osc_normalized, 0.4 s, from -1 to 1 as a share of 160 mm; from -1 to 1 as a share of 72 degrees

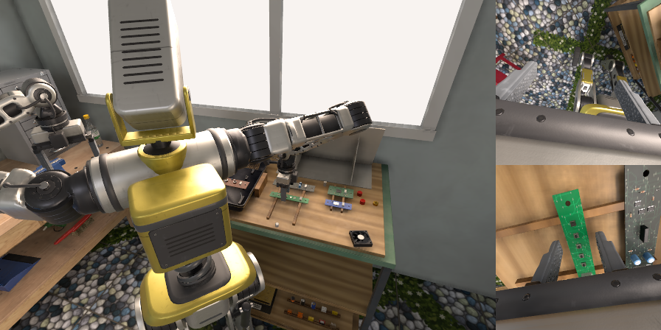R 233 -432 44, 0 0 -100, 71 -71 0, 48. L 290 229 370, 0 0 -100, 0 -100 0, 110. Base. Camera -498 26 768, 77 -32 -56, -41 -91 -5

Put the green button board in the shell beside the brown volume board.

[0.000, 0.000, -0.041, 0.000, 0.000, 0.000, 0.13, 0.000, 0.000, 0.000, 0.000, 0.000, 0.000, -1.00, 0.000, 0.000, 0.000]
